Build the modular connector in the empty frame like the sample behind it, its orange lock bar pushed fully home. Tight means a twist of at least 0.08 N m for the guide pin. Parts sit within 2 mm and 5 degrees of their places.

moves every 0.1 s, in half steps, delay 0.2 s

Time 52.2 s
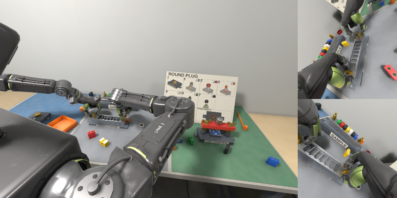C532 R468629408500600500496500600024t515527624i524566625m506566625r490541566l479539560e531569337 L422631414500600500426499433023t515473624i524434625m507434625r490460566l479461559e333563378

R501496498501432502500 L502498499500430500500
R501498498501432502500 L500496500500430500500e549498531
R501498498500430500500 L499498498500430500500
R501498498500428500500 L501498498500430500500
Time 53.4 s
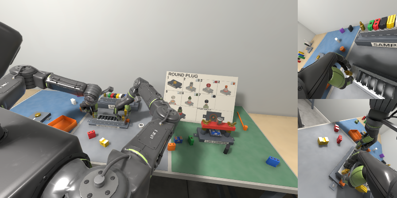C532 R468629409499600500402499481024t515527624i524566625m506566625r490541566l479539560e512581346 L423631414500600500578500438023t515473624i524434625m507434625r490460566l479461559e370561393

L501498496
hold
hold
Rm500499500
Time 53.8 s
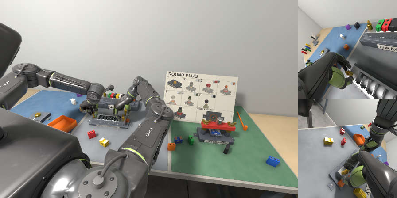C532 R468629408499600500403499478024t515527624i524566625m506566625r490541566l479539560e512581347 L422630414500600500580500440023t515473624i524434625m507434625r490460566l479461559e370562393

Rt500504500i500496500m500495500 Lt500496500i500504500m500504500
hold
Ri500496500m500495500 Li500504500m500504500
Rt500503500i500496500m500495500 Lt500497500i500504500m500504500
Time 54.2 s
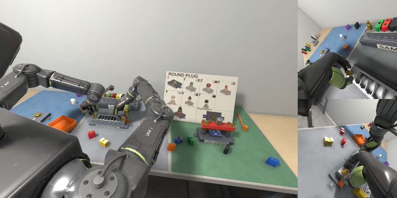C532 R468629409499600500402499478018t515530624i524563625m506562625r490541566l479539560e512581347 L423631414500600500580500440018t515470624i524437625m507437625r490460566l479461559e370562393

Rt500503500i500496500m500495500 Lt500497500i500504500m500504500
Rt500503500i500496500m500495500 Lt500497500i500504500m500504500
R501498496t500498500i500496500m500497500 Lt500502500i500505500m500505500
Rt500498500i500496500m500500499 Lm500505500
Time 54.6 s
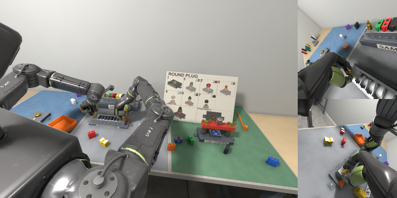C532 R468629409499600500402499478011t515532624i524559625m507557626r490541566l479539560e512581347 L423631414500600500580500440012t515468624i524441625m507441625r490460566l479461559e370562393

Rt500501500i499500500m500498499 Li500505500m500499500
Rt500508498i499498499m500496498r500500499l500500499 Li500505500
Rt501512497i499496498m499494498r500500497l500500497 Lt500498500i500501500m499502500
Rl501500497 Lt501493499i499502499m499505499r500500499l500500499
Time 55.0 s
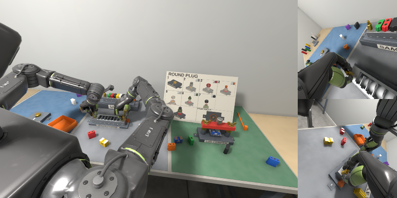C532 R468629409499600500402500478011t515531624i524557626m507557625r490541566l479539560e512581347 L422631414500600500580500440011t515470624i524445626m507442625r490460566l479461559e370562393

Rt501509498m499494498r500500497 Lt501491498i499503498m499506498r500500497l500500497
Rr500500497l501501497 Lt500493498i499503498m500505498l501500497
R501498498500506500500 L501496498500506500500t500493498i499504498m500505498r500500497
R501498498500514500500r500500497 L501496498500516500500t500492498m500506498r500500497l501499497
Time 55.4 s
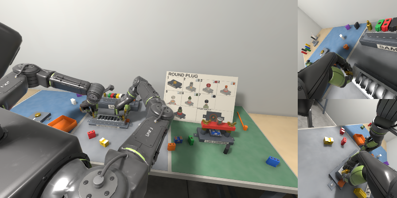C532 R468629409499600500402499478008t515533624i524557625m506556625r490541562l479539556e512581347 L422631414500600500580500440008t515468624i524446625m506444626r490460564l479461557e370562393

R503498497500540500500r500500497l500500498 L501496498500540500500e475486495
R503498497499574498500 L501496498500572500500r500500497
R501498496502590499500r500501497l500500498 L501496496502588499500r500499497l500500498
R501498496502588499500t501509497i498494498m500495497l500501498 L501496496502588499500e426488477
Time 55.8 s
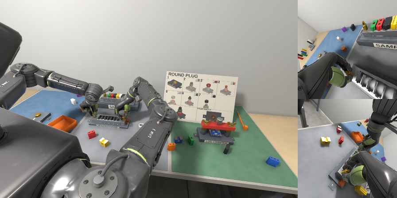C532 R468629409500600500400500501007t515534624i524557625m506555625r491540559l479540554e522583342 L423631414500600500564500423007t516468624i524446625m506444626r490460561l479460554e364559391

R501498498500584500500t501512497i498493498m500494497e546480471 L501498496501584502500t499489497i499504499m500506497r500499497l500499498
R501498498501580502500t501512496r499501499 L501496496501580502500t499488496i499505498m500507496
R501498498501578502500r499501499l500501499 L501496496500576500500i498506498r500499498
R501496498500578500500t502512496e507490496 L501498496499576498500l500499499
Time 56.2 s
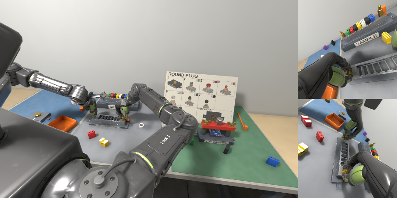C532 R468629409501600500421501562007t515534624i524557625m506555625r491541557l479541551e533579334 L423631414499600500503500400007t516467624i524445625m506444626r490459558l479460552e348558386

R499496498500578500500m500493497r500501499 L501496496500578500500m499508496r500499499
R499496498500578500500 L499496496500576500500r499499499e458492471
R499496498502570501500 L499498496500568500500
R499496498502566501500 L499498496500564500500e490482488
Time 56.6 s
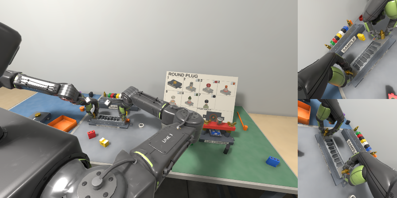C532 R468629408500600499468501595007t514534624i524557625m506555625r490542556l478541551e533578335 L423631414499600500447500415007t516466624i523445625m506444626r490458556l478459551e337558379

R499496498500562500500 L499498496500562500500
R499496498498558501500 L499498498500558500500
R499496498498558501500 L500496500498556501500e497526503
R499496498500558500500 L500496500498554501500t498490497r500499500e498546507
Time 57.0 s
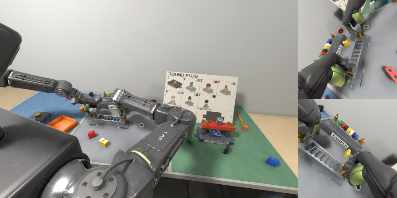C532 R468629408500600500516500599007t514534624i523557625m506555625r490543556l478541551e526579339 L423631414499600501413500450007t516466624i523445625m506444626r490458556l478458551e334555377

R499496498500562500500 L500496500499560498500e505554511
R499496498498570501500 L500496500500570500500e515558516
R500496500498578501500 L500496500500578500500
R498498499498588499500e418484534 L500496500498588501500
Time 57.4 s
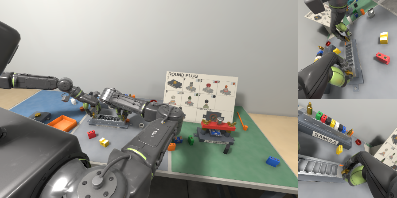C532 R468629408499600500564500577007t514533624i523556625m506555625r490543556l478541551e516580345 L423631414500600501400500499007t516467624i523445625m506444625r490457556l478458551e335566379

R498498499498596499500e410458534 L500496500498594501500
R499498498498598501500e411474525 L501496502500596500500
R499498498500592500500e414484518 L501496502500592500500t497489496
R499498498500558500500 L502496501498558501500
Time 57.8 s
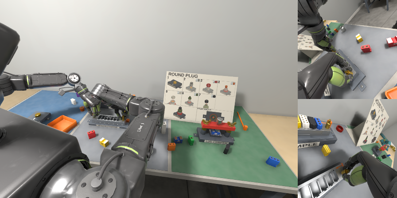C532 R468629408500600500596500528007t514534624i523556625m506555625r490543556l478541551e498576351 L422631414500600501417500556007t516466624i523445625m506444625r490457556l478458551e348570386

L502496501499520502500
R499496498499504502500
hold
Rt504513496m500493496
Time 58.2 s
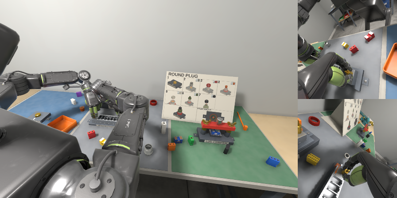C532 R468629408500600501600500493007t514534624i523556625m506555625r490543556l478541551e492575352 L422631414500600500442500581007t516466624i523445625m506444626r490457556l478458551e355571389

Rt503510497i499496498m500494497 Lt497493498i499505498m500507497
Rt501503499i500499499m500498499 Lt499498499i500502499m500502499
Rt500499500i500501500m500501500 Lt500501500i500499500m500499500
Rt500497500i500503500m500503500 Lt500503500i500497500m500497500
Rt500495500i500505500m500505500 L502496499500500500500t500505500i500495500m500495500
Rt501493500i500509500m500511499r500500503l500499501 Lt500507500i500490499m500491499r500502503l500500503
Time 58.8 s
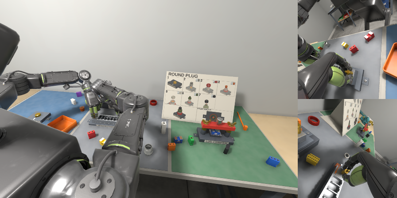C532 R468629408500600500600500493011t514532624i524558625m506557626r490543556l478541551e492575352 L422631414500600500442500581011t516468624i524443626m506441626r490457556l478458551e355571389

Rt501497500i500506500m500511499r500499504l500498505 Lt500503500i500490499r500501503l500501503
Rm500506499r500498507l500499504 Li499494500m500496500r500502506l501502506
R501498496m500501500r500499504l501499506 Li500499500
Rm500498500r500501503 Lm500501500l500500503
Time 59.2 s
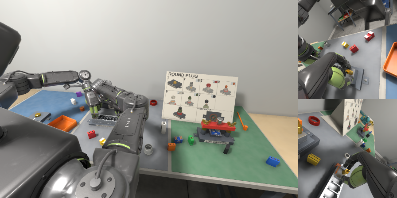C532 R468629409500600500600500493025t515527624i524566625m506568625r490541561l478540555e492575353 L423631414500600500442500581025t515472624i524432625m506433625r490459561l478460556e355571389

R503498497500492500500r500500502l501499504 L501496498500492500500t499500501i500502500r500500502l500500502
R504498499500458500500r500500502l500500502 L501498498500458500500r500500502l500500502
R502498499500420500500e564482491 L501498496500420500500r500500502l501501502
R501496496500404500500r500499501l500500501 L500496494500402500500r500500502
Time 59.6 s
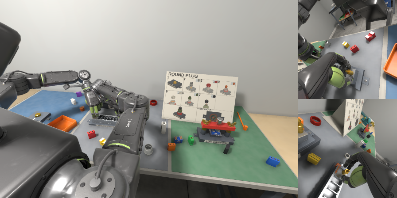C532 R468629409500600500600500507024t515527624i524566625m506566625r490541564l479539559e495574352 L423631414500600500431500572024t515473624i524434625m506434625r490459564l478460558e352571388

R501496496502402501500r500499501e581476479 L501496496499400498500
R501498498501412502500r500499501 L503498497499412498500e446482468
R501498498500424500500 L503498497499422498500
R502496499500430500500r500500501 L501496498499428498500e475472480
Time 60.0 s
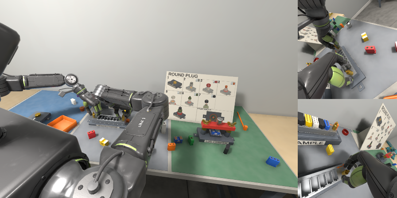C532 R468629409500600500566500575023t515527624i524566625m506566625r490540565l479539560e513569347 L422630414499600500400499502023t515472625i523434625m506434625r490459566l479461560e337568380

R501502498500434500500 L499500496500432500500
R501498498501436502500 L501496498500436500500
R501496496501436502500 L503496497499436498500e502486499
R503498497500436500500 L501498498500434500500
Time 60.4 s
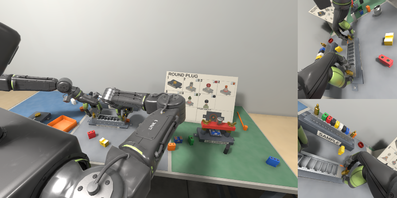C532 R468629409500600500521500598023t515527624i524566625m506566625r490540566l479539560e524568342 L422631414500600500411500454023t515472625i523434625m506434625r490459566l479461560e332563377

R501498498500434500500e533494477 L501498498500432500500
R501498498501430502500 L502496499501430498500
R501498498500430500500e522490483 L502496499501430498500
R501498498500434500500 L502496499500432500500
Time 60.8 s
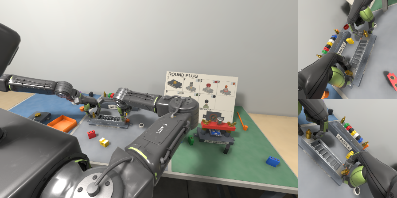C532 R468629409500600500476500597023t515527624i524566625m506566625r490540566l479539560e532568336 L422631414500600500440500420023t515472625i523434625m506434625r490459566l479461560e334563378

R502496499501434502500 L500498500500432500500
R501500498501432502500 L499500498500432500500
R501498498502432499500 L502498499500432500500e562500531
R499498496502430499500e480560510 L502498499498432501500
